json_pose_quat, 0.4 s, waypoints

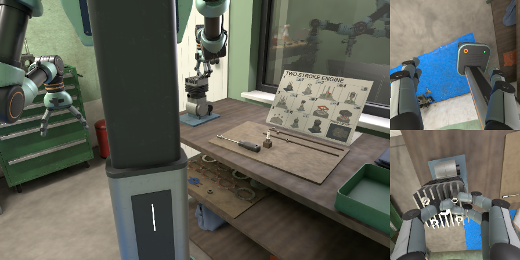R 630 -391 237, 0 1 -100, -93 -38 0, 0, tips 0 -11 130, 12 12 132, -12 -1 128. L 276 257 166, -1 -1 -100, 0 -100 1, 126, tips 0 75 145, 12 -74 147, -12 -74 147. Base. Camera -727 12 540, 89 -23 -40, -26 -97 -2
{"right": {"position": [0.630, -0.391, 0.237], "rotation": [0.003, -0.829, 0.559, 0.001], "gripper": 0.000, "thumb": [0.000, -0.011, 0.130], "index": [0.012, 0.012, 0.132], "middle": [-0.012, -0.001, 0.128]}, "left": {"position": [0.276, 0.257, 0.166], "rotation": [0.003, 1.000, 0.000, -0.003], "gripper": 0.126, "thumb": [0.000, 0.075, 0.145], "index": [0.012, -0.074, 0.147], "middle": [-0.012, -0.074, 0.147]}, "base": [0.000, 0.000, 0.000]}

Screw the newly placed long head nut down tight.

{"right": {"position": [0.629, -0.392, 0.238], "rotation": [0.002, -0.830, 0.558, -0.002], "gripper": 0.017, "thumb": [0.000, -0.018, 0.129], "index": [0.012, 0.016, 0.131], "middle": [-0.012, 0.014, 0.130]}}
